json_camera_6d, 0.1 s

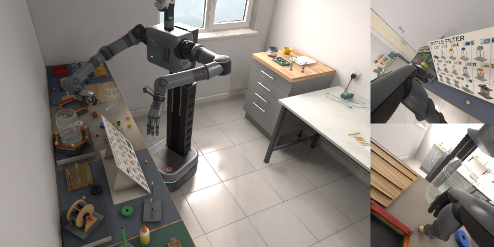R -673 -140 1876, -1 79 62, 93 -23 30, 28, tips 17 25 124, 26 69 125, 6 69 124, -13 40 66. L -169 11 1408, -5 80 60, 16 -59 79, 96, tips 17 13 122, 29 -106 123, 6 -107 125, -18 -107 121. Base. Camera 1143, 6 -79 -61
{"right": {"position": [-0.673, -0.140, 1.876], "rotation": [-0.377, -0.576, 0.725, 0.926, -0.226, 0.302], "gripper": 0.028, "thumb": [0.017, 0.025, 0.124], "index": [0.026, 0.069, 0.125], "middle": [0.006, 0.069, 0.124], "ring": [-0.013, 0.040, 0.066]}, "left": {"position": [-0.169, 0.011, 1.408], "rotation": [-0.986, -0.134, 0.100, 0.161, -0.591, 0.790], "gripper": 0.096, "thumb": [0.017, 0.013, 0.122], "index": [0.029, -0.106, 0.123], "middle": [0.006, -0.107, 0.125], "ring": [-0.018, -0.107, 0.121]}, "base": [0.000, 0.000, 0.000]}

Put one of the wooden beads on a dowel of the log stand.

{"right": {"position": [-0.674, -0.133, 1.872], "rotation": [-0.513, -0.545, 0.663, 0.858, -0.311, 0.409], "gripper": 0.028, "thumb": [0.017, 0.025, 0.124], "index": [0.026, 0.069, 0.125], "middle": [0.006, 0.069, 0.124], "ring": [-0.013, 0.040, 0.066]}, "left": {"position": [-0.169, 0.011, 1.409], "rotation": [-0.986, -0.134, 0.100, 0.161, -0.592, 0.790], "gripper": 0.096, "thumb": [0.017, 0.013, 0.122], "index": [0.029, -0.106, 0.123], "middle": [0.006, -0.107, 0.125], "ring": [-0.018, -0.107, 0.121]}, "base": [0.000, 0.000, 0.000]}
